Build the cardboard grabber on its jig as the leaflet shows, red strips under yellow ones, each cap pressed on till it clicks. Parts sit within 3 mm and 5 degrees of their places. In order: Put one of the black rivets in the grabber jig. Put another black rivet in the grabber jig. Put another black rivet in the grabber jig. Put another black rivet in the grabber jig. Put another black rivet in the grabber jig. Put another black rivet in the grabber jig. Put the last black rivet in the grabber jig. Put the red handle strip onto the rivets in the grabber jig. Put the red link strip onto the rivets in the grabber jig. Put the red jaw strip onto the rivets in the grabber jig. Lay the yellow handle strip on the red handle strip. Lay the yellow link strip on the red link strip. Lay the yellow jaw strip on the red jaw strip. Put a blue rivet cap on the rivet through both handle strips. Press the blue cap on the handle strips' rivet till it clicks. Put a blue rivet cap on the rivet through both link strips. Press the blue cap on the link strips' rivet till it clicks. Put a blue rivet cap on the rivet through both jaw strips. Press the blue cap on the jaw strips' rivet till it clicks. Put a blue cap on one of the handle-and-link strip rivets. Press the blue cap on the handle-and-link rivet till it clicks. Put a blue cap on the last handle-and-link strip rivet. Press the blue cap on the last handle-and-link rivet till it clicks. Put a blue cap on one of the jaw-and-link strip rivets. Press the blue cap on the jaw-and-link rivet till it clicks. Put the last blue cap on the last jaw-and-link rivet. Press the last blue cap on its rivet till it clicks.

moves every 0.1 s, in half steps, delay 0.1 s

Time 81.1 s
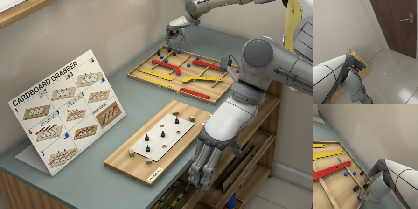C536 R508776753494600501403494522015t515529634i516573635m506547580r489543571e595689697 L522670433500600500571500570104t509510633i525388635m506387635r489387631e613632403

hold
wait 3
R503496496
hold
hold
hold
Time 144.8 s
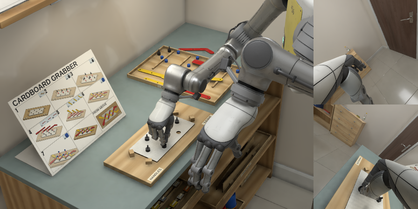C536 R493778581499600497438497421000t516537635i518555635m507548572r489545564e573722662 L522671432500600501571499570104t509510633i525388635m506387635r489387631e613632403

R503498505t500498500i499506502
R506498506t499495499i498511501m500500503r500499502
R505494504t499492499i498518499m500499505r500499504
R504480503t499491499i498516499m500500506r500499505
R503464505t499492500m500500502r500499505
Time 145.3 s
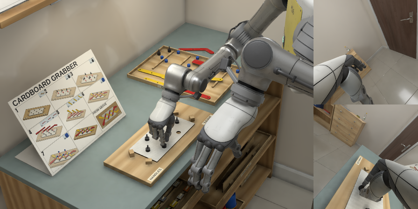C536 R493777582499600497438497421007t515532634i517562637m507547574r489544566e573722662 L522671432500600501571499570104t509510633i525388635m506387635r489387631e613632404

R503448521500504500500t499496500m500500502
R505442545500510500500t500499500i500501500m500500502
R507454574500520500500t500502500
R507474599500526500500t500503500m500500502
R506488611500528500500
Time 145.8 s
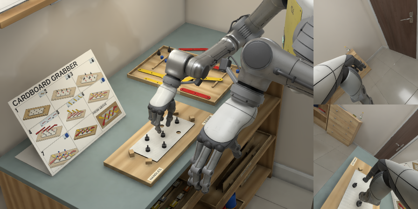C536 R494766590498600497433497426018t514526634i516573635m507547579r489543571e576717670 L522671432500600501571499570104t509510633i525388635m506387635r489387631e613632404

R507496612500528500500t500502500
R507500612500530500500e565482535
R507500612501530502500e562482530
R507500612501528502500e558480530
R506500611501528502500
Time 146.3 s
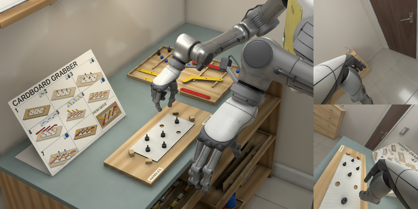C536 R495765619498600497416496446015t515528634i516573635m507547580r489543571e592712680 L522671432500600501571499570104t509510633i525388635m506387635r489387631e613632404

R507500612500530500500
R507500612501530502500
R506500611501528502500
R506500611501528502500
R506498611503528501500
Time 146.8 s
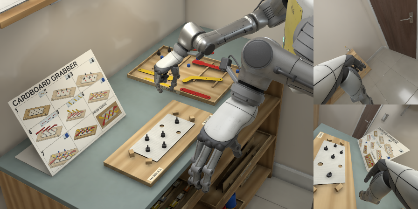C536 R497765648496600497405495469015t515529634i516573635m507547580r489543571e605706686 L522670433500600501571499570104t509510633i525388635m506387635r489387631e613632403

R507500612502530499500
R506498611500530500500
R506498611501530502500
R506500611503528501500
R506498611503528501500
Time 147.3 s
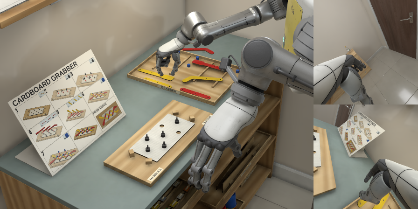C536 R499765677495600498400495495015t515529634i516573635m507547580r489543571e612701690 L522670433500600501571499570104t509510633i525388635m506387635r489387631e613632403

R506498611501530502500
R508500610501530502500
R506500611503528501500
R506498611503528501500
R505498609503530501500
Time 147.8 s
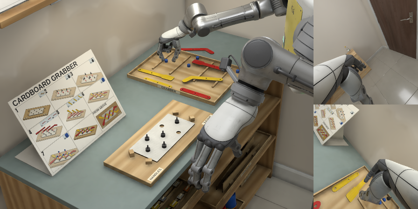C536 R500765706495600500402495520015t515529634i516573635m507547580r489543571e613698691 L522670433500600501571499570104t509510633i525388635m506387635r489387631e613632403

R505498609503530501500
R505498609503530501500
R505498609503530501500
R505498609503528501500
R505500609503528501500
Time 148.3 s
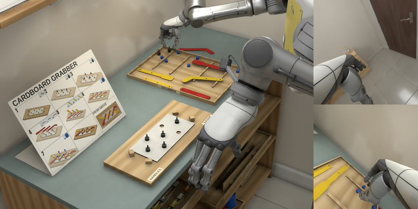C536 R502765734494600502411494545015t515529634i516573635m507547580r489543571e608698692 L522670433500600501571499570104t509510633i525388635m506387635r489387631e613632403

R504508603503528501500
R505518591502526499500
R503532567502522499500
R500542546503518501500
R501544522503510501500
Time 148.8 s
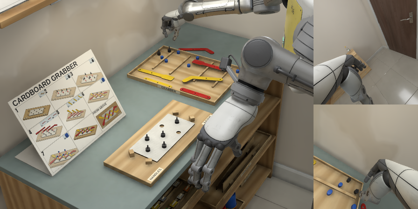C536 R503769759495600503423494564015t515529634i516573635m507547580r489543571e594698692 L522670433500600500571500570104t509510633i525388635m506387635r489387631e613632403

R500536509
R500520500
hold
hold
hold
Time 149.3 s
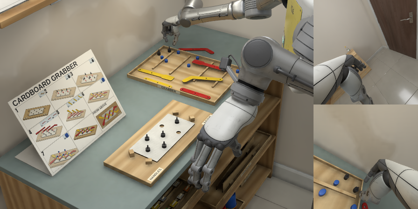C536 R503777763495600504426494567015t515529634i516573635m507547580r489543571e587701689 L522670433500600500571500570104t509510633i525388635m506387635r489387631e613632404

hold
hold
R501496497
hold
R503498496
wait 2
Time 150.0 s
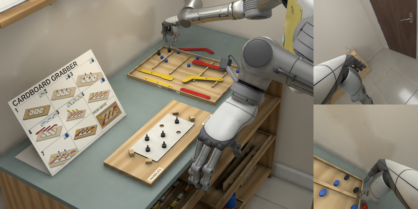C536 R503776762495600504426493567015t515529634i516573635m507547580r489543571e588701689 L522670433500600500571500570104t509510633i525388635m506387635r489387631e613632403

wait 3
R497506495502502499500t501503500i500497500
R494516490t501504500i500496500
R495522491500502500500t501504500i500496500
R500518496t500504500i500496500
R502512499t500504500i500496500
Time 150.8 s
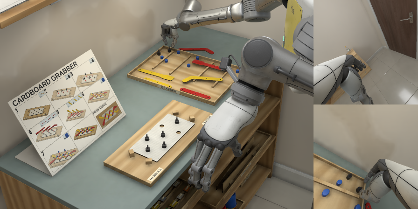C536 R502779761495600504427493568010t516532634i516570635m507547580r489543571e586703687 L522670433500600500571500570104t509510633i525388635m506387635r489387631e613632403

R502506499i500495500
Rt501504500i501495500
Rt501504500i501495500
Ri501495500
Rt500504500i500495500
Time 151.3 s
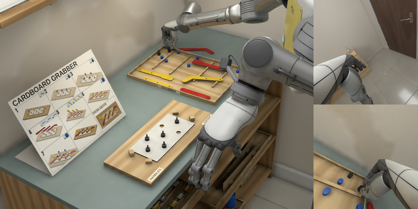C536 R502782761495600504427493568001t516537634i517563636m507547580r489543571e584704686 L522670433500600500571500570104t509510633i525388635m506387635r489387631e613632404

Rt500503500i500495500
Rt500504500i500495500
Rt500500499i500497500
Rt500504499i501495498m500500499r500500499
R502496499t500507497i501492496m500500496r500500497
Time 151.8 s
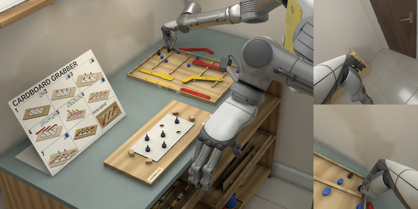C536 R502781761495600504427493568000t517540635i517559636m507547580r489543571e584704686 L522670433500600500571500570104t509510633i525388635m506387635r489387631e613632403

R503478496t501507498i501495497
R502456495500498500500t501507498i501495498m500500497r500500497
R503434480500488500500m500500497r500500497
R501424461500480500500t500505499m500500497r500500497
R500438429500474500500t500505499m500500497r500501497
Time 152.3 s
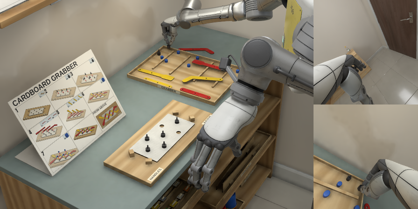C536 R502774759495600505425493566000t517542634i518558635m507547575r489543567e590702689 L522670433500600500571499570104t509510633i525388635m506387635r489387631e613632404

R497460403500472500500t500505499m500500497
R495482388498470501500
R495494384497470499500r500501499
R494500382497470499500e534498499
R495500384497470499500
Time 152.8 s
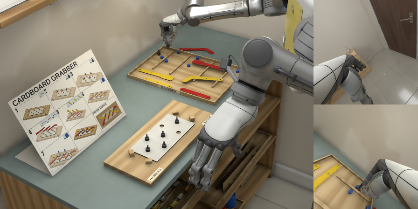C536 R500765736494600504412493546000t517541634i518558635m507547571r489544564e606700691 L522670433500600500571499570104t509510633i525388635m506387635r489387631e613632403

R495500384497470499500
R495500384497470499500
R495500384498470501500
R492500383498470501500
R494500382497470499500
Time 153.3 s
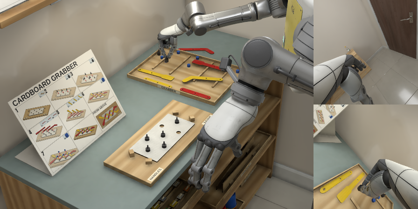C536 R498764707494600503403493522000t517541634i518558635m507547571r489545563e612701690 L522670433500600500571499570104t509510633i525388635m506387635r489387631e613632403

R495500384497470499500
R493500385497472499500
R493500385498470501500
R493498385498470501500
R496500386497470499500
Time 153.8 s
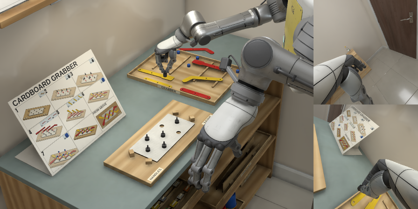C536 R496765677494600501400494497000t517541634i518558635m507547571r489545563e611704688 L522670433500600500571499570104t509510633i525388635m506387635r489387631e613632403

R494500387497472499500
R494498387498472501500
R494498387498470501500
R494498387497470499500
R495498388497470499500
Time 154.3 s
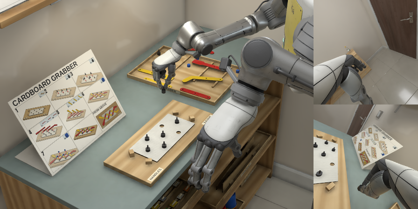C536 R494765648494600499404493471000t517541634i518558635m507547571r489545563e604708684 L522670432500600500571499570104t509510633i525388635m506387635r489387631e613632403

R495500388498472501500
R495506393498472501500
R496512402500474500500
R497526424499478498500
R498538446497482499500
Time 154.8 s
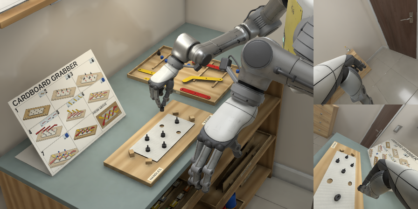C536 R492766619494600497415494448000t517541634i518558635m507547571r489545563e592714678 L522671432500600501571499570104t509510633i525388635m506387635r489387631e613632403

R500542470498490501500
R501534490
R503520498
hold
hold
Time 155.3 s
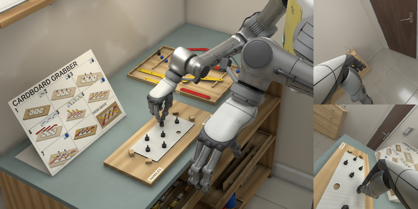C536 R491775611495600496419494442000t517541634i518558635m507547571r489545563e588718673 L522671432500600501571499570104t509510633i525388635m506387635r489387631e613632404

R501500502
hold
hold
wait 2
Ri501495499m500500501r500500501
hold
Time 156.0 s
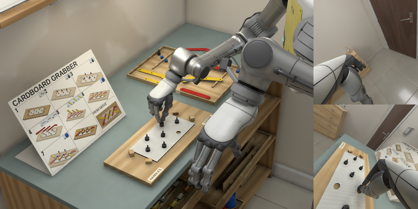C536 R491775611495600496419493442000t517541634i518558635m507547571r489545563e589718673 L522671432500600501571499570104t509510633i525388635m506387635r489387631e613632403

R502498503
hold
hold
hold
R504502507498498501500
R502504512497498502500
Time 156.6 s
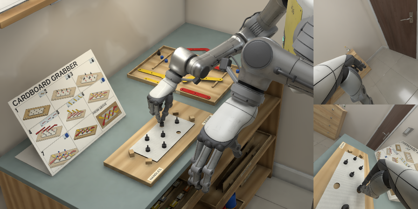C536 R491775612495600496419493442000t517542634i518558636m507547572r489545564e589718673 L522671432500600501571499570104t509510633i525388635m506387635r489387631e613632403

R503504510497500502500
R502504503
R502508499
R500510500
R501508502
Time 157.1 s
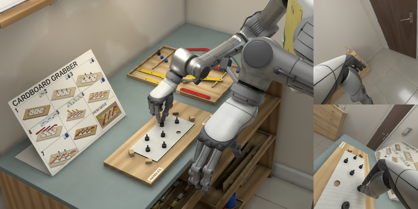C536 R491777613494600494419491442000t517542634i518558636m507547572r489545564e590717674 L522670432500600501571499570104t509510633i525388635m506387635r489387631e613632403

hold
hold
R504498503
R504494503
R504488503
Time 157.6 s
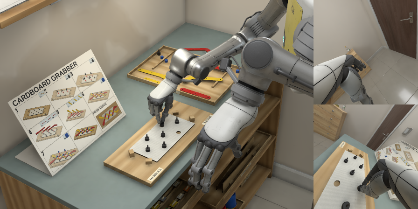C536 R491777613494600494419491442000t517542634i518558636m507547572r489545564e589717674 L522671432500600501571499570104t509510633i525388635m506387635r489387631e613632403

R503484501t501503499
R503488501t501503499i500495498
Rt501503499m500500501r500500501
Rt501504499
hold
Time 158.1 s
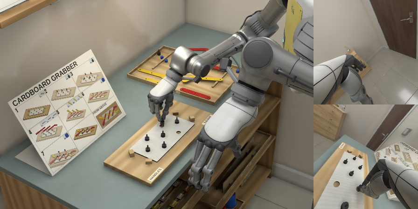C536 R492775613494600494419492442000t517543634i518556635m507547573r489545565e590717675 L522671432500600501571499570104t509510633i525388635m506387635r489387631e613632403

Rt500502499
Rt500502499
Rt500502499
Rt500503499
Ri501496499
Ri500497499
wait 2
Rt500501500i500499500m500500501
Rt499495500i499507500m500500503r500499503
Rt498488501i499515501m500500506r500499505
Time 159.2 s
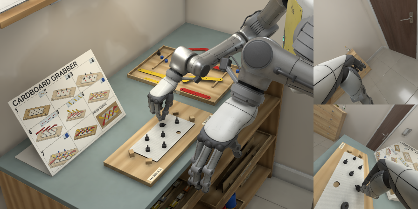C536 R491775613494600494419492442000t517542634i518556635m507547573r489545565e590717675 L522671432500600501571499570104t509510633i525388635m506387635r489387631e613632403

Rt498486500i499517500m500500506r500499505
Ri499513500m500500502r500499504
Rt499495500i499506500m500500502
hold
hold
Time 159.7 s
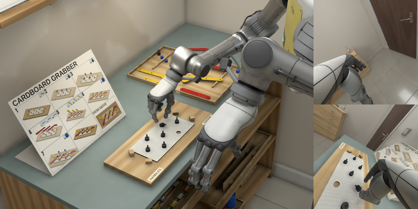C536 R491775613494600494419492442016t515528634i517573635m507547579r489543571e590717675 L522671432500600501571499570104t509510633i525388635m506387635r489387631e613632403

hold
hold
R502492499507496505500t500502500i500498500
R502486499515492510500t501507499i501494499m500500498r500500498
R505488497520488516500t500502500i500498500m499500500r500500499
R505492497525486520500t500503499i500497499
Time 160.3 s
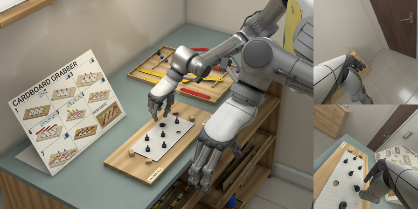C536 R491773613489599501422492438011t515531634i517571635m507547580r489543571e590717675 L522671432500600501571499570104t509510633i525388635m506387635r489387631e613632403

R507496496526484522500t499498500i499501500m500500501r500500501
R507498496526484522500
R506498499524484523500
R505498497525484525500
R506498499523484526500
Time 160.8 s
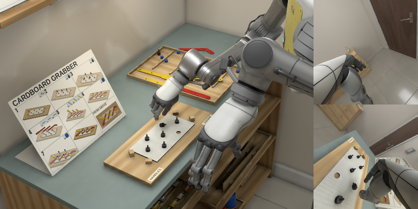C536 R491772613469593520433493426013t515530634i516571635m507547580r489543571e593719672 L522671432500600501571499570104t509510633i525388635m506387635r489387631e613632403

R506500499521486525500
R503502498517488523500
R501506497514490517500
R499504498508494510500
R501502502
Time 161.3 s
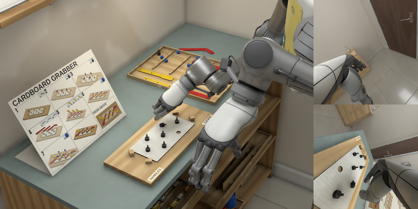C536 R491772612450581530443495418013t515530634i516571635m507547580r489543571e600723668 L522671432500600501571499570104t509510633i525388635m506387635r489387631e613632403

hold
hold
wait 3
R511510496501500502500
R518520492
R515522494
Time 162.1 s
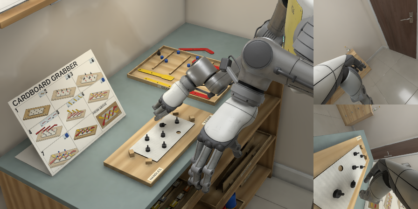C536 R491773612449581530443495418013t515530634i516571635m507547580r489543571e601723667 L522671432500600501571499570104t509510633i525388635m506387635r489387631e613632403

R508518498
R503520501
R503520501
R501514502
R503510501
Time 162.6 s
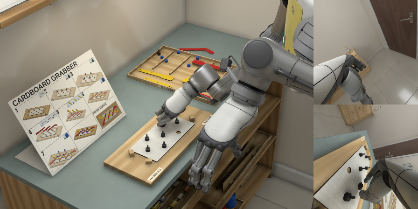C536 R493779611449580530443495418013t515530634i516571635m507547580r489543571e604726664 L522671432500600501571499570104t509510633i525388635m506387635r489387631e613632403

hold
hold
hold
Rt500503500i500497500
Rt500504500i500496500
Ri500496500
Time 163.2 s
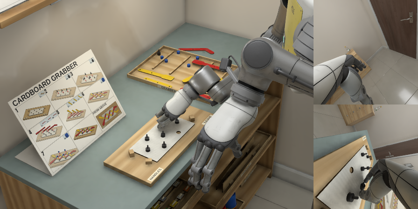C536 R494780611449580530443495418012t515530634i516571635m507547580r489543571e604726663 L522671432500600501571499570104t509510633i525388635m506387635r489387631e613632403

Rt501503500i501496500
Rt501503500i501496500
Rt500503500i500496500
Rt500503500i500496500
Rt500499500i500499500
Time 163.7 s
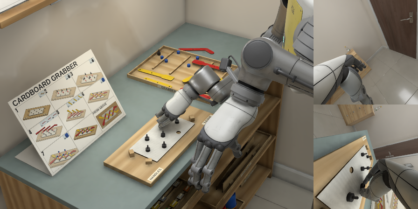C536 R494780611449580530443495418004t516536634i517565635m507547580r489543571e604726663 L522671432500600501571499570104t509510633i525388635m506387635r489387631e613632403

Rt500504499i501495499m500500499r500500499
Rt500509497i501491497m500500496r500500497
Rt501510497
Rt501511497i502490497m500500496r500500497
Rt501510497m500500497r500500497
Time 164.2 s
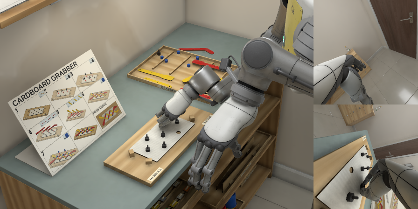C536 R493780611449580530443495418002t516537634i517563635m507547577r489543569e604726663 L522671432500600501571499570104t509510633i525388635m506387635r489387631e613632403

Rt501511497m500500497r500500497
Rt500511497i501489496m500500497r500500497
R499494503494500494500t500511497m500500497r500500497
R497488504487500484500t501511497m500500497r500501497
R497484506482498476500t501512496i502489496m500500497r500501497
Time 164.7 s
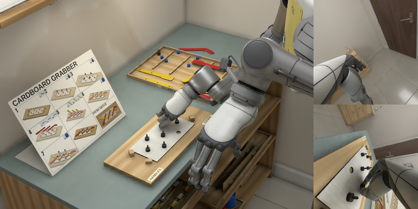C536 R493780611450581529443494418002t516537634i517563635m507547573r490543565e603726664 L522671432500600501571499570104t509510633i525388635m506387635r489387631e613632403

R497490506479498470500t501513496i502488496m500500497
R497494506478500469500t501514496i502487496m500501497r500501498
R497496506477500471500t501513496i502487495
R498496505477500471500t501513496r500502499
R498496505479500470500t501513496
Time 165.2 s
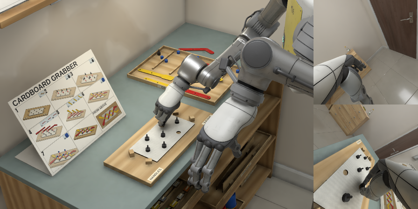C536 R493779611471595513442493419002t516537634i517563635m507548568r489545561e589715677 L522671432500600501571499570104t509510633i525388635m506387635r489387631e613632403

R496498505479500470500t500513496
R495500507479500470500t500513496
R497500506478500469500t500513496
R498500505478500469500t500513496
R498502505477500471500t500513496
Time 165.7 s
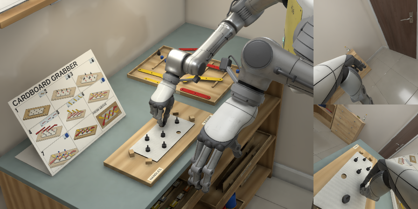C536 R493779612496600495440493420002t516537634i517563635m507549568r489546561e575702685 L522671432500600501571499570104t509510633i525388635m506387635r489387631e613632403

R497504506477500471500t500513496
R497504506479500470500t500513496
R498504505478500469500t500513496
R498502501482500476500t500513496
Rt500513496
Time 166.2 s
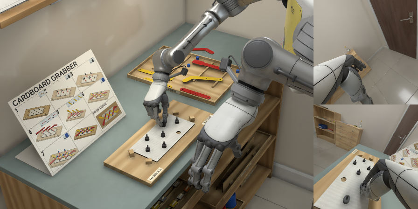C536 R492780612521595476438494421002t516537634i517563635m507549568r489546561e562693685 L522671432500600501571499570104t509510633i525388635m506387635r489387631e613632404

Rt500513496
Rt500511497i502489497
Rt500507498i501494498
Rt500507498
Rt500507498i501493498
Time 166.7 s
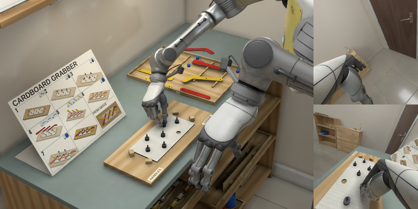C536 R492780612526593472438494422002t516537634i517563635m507549568r489546561e561694684 L522670432500600501571499570104t509510633i525388635m506387635r489387631e614632404

R503498501t500503499i501496499
Rt500500501i500499500
R503496501t500499500i500500499
Ri500501500
Rt500500499i500501500
